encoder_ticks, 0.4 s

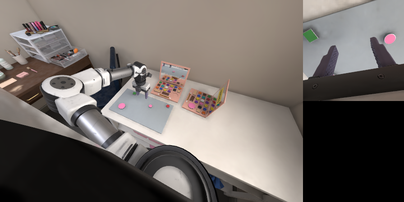R joints -84 105 107 100 -103 -70 -9, 657 305 69, 1 0 -100, -6 -100 0, 62. Torso joints 617. Base. Camera 238 32 622, 56 27 -78, 43 -90 0
1097,3246,3266,3188,879,1246,1948,62,617,0,0,2048

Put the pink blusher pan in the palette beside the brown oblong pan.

969,3244,3277,3199,883,1257,2082,62,616,0,0,2048
